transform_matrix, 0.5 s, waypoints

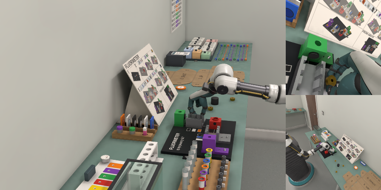R 517 -439 22, 0 1 -100, 82 -57 0, 15, tips 13 31 124, 24 61 125, 5 61 125, -10 43 56, -22 42 50. Base. Camera 577 1108 670, 10 -94 -34, -99 -10 -3
matrix: 0.566 0.824 0.001 0.517 0.824 -0.566 0.005 -0.439 0.005 -0.002 -1.000 0.022; gripper: 0.015; thumb: 0.013 0.031 0.124; index: 0.024 0.061 0.125; middle: 0.005 0.061 0.125; ring: -0.010 0.043 0.056; little: -0.022 0.042 0.050
base: 0.000 0.000 0.000

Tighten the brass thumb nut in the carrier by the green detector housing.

matrix: 0.415 0.910 0.001 0.516 0.910 -0.415 0.006 -0.442 0.006 -0.002 -1.000 0.022; gripper: 0.026; thumb: 0.013 0.025 0.124; index: 0.024 0.067 0.125; middle: 0.005 0.067 0.125; ring: -0.011 0.042 0.056
